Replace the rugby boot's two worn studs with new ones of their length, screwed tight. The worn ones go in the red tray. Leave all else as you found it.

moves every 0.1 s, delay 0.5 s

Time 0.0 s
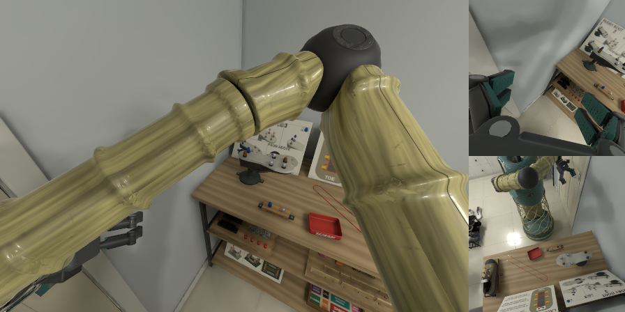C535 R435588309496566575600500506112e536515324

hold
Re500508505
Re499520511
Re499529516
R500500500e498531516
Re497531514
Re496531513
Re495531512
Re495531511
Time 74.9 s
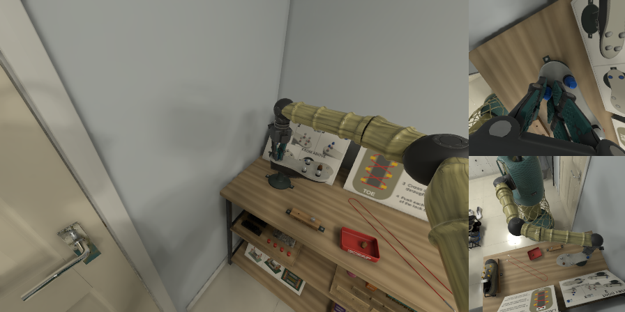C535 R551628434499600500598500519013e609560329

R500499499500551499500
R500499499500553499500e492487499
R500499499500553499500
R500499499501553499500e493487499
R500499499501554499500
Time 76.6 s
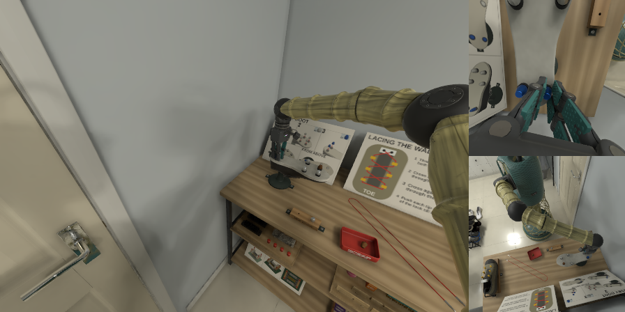C535 R551628434499600500418499442013e594535328

R501500500500556500500
R500500499501556499500e478487499
R500500499500557499500
R500500499500556500500
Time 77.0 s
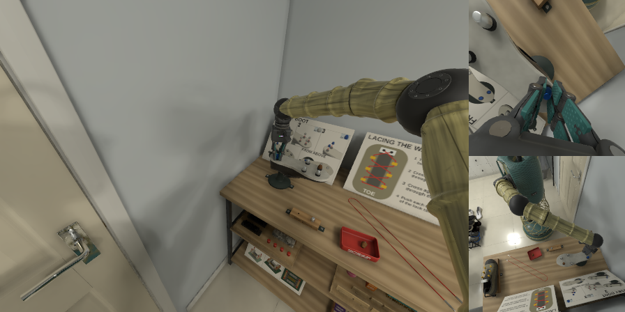C535 R551628434499600500402499522013e587528327

R500500499500556499500e474490499
R500500499500556499500
R500500499501557499500
R500500499501557499500e473494499
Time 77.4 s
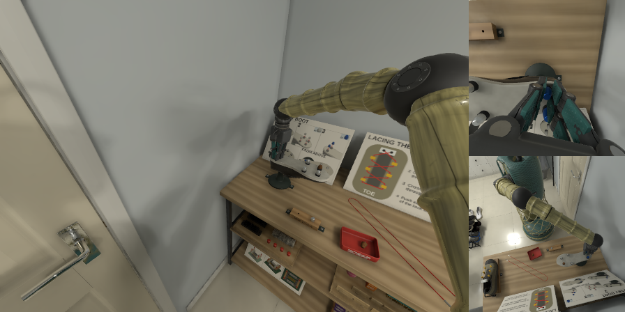C535 R551628434499600500452500588013e579523327

R500500500500552499514
R500500500500531500509
hold
hold
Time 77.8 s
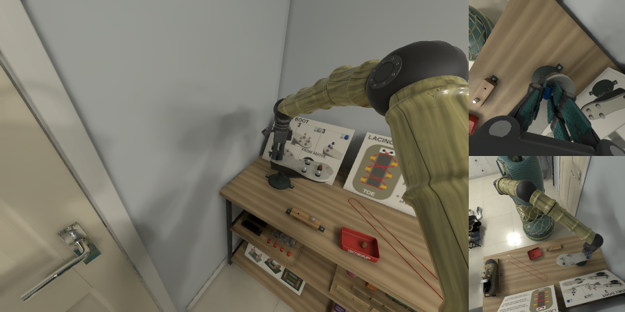C535 R551628434499600500533500594014e569519326

hold
hold
hold
R500498499
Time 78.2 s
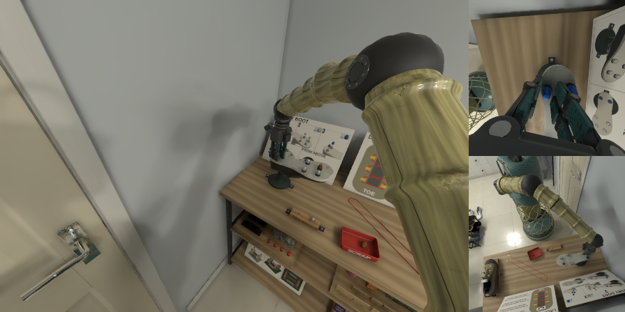C535 R551628434499600500586500552028e559517326

R500493499
R501486499500500500508
R508475496
R518468491500501500513
R531471485500504500500
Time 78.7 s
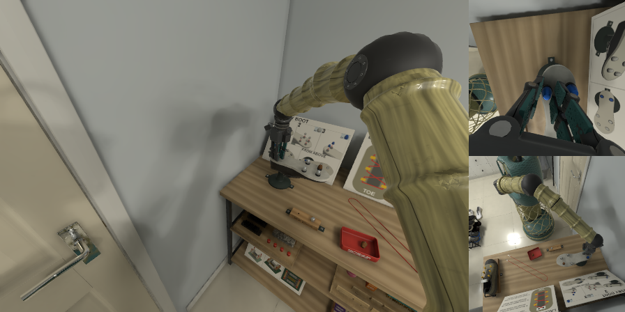C535 R551628434500600500586500551023e559517326

R540481480500507500503e522478483
R545490478499509500500e525481483
R547495478499510500504e523484485
R546497478500511500500e521486485
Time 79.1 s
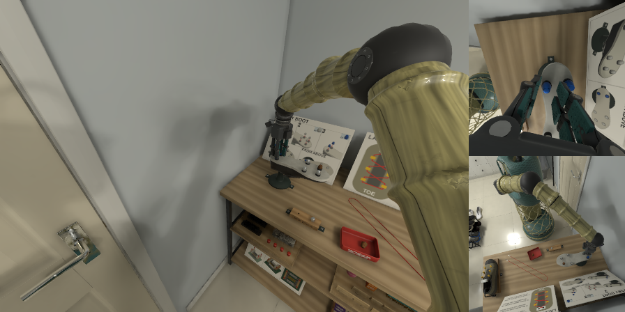C535 R553622433500600500586500551031e560514324

R545497477500511500504e520487485
R545500478500511500500e511489488
R540504481499510500500e502492493
R525508488499506499500e500498499
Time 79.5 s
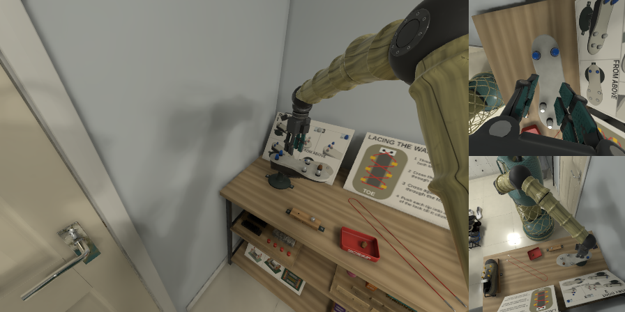C535 R569613426500600500590500543042e568504316

R509511495e500502502
R501508499e499503502
R500502500500500500500e499501501
R500499500
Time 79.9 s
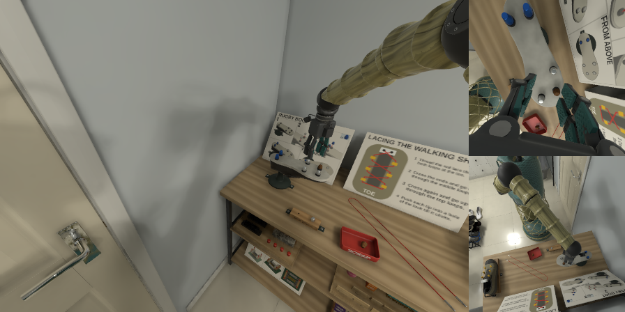C534 R589612416499600501596500527050e575498310

hold
hold
hold
R499500501
